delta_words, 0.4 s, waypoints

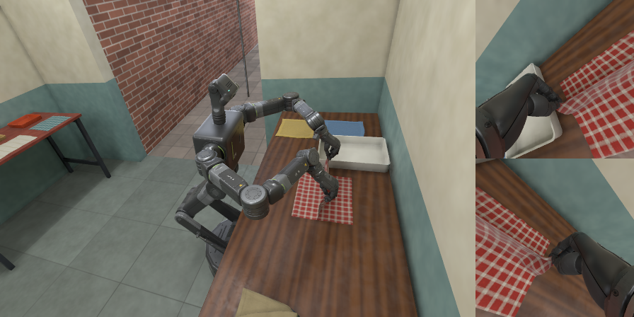R 278 842 825, -12 99 0, 95 11 -31, 0, tips 16 56 118, 22 59 127, 3 49 122, -12 50 122, -28 51 109. L 371 839 1097, -10 99 7, -94 -11 31, 0, tips 14 -45 124, 22 -51 126, 4 -50 127, -13 -47 122, -27 -49 110. Base. Camera 986, -8 58 81, 99 13 0

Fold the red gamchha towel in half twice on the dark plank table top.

R right 27 down 30 near 8 tipaway 0t504515490i498477490m501497499r500500500l500501500 L right 26 down 30 near 9 tipaway 0t506467481i496522490m500511493r500500500l500499500 B500500500
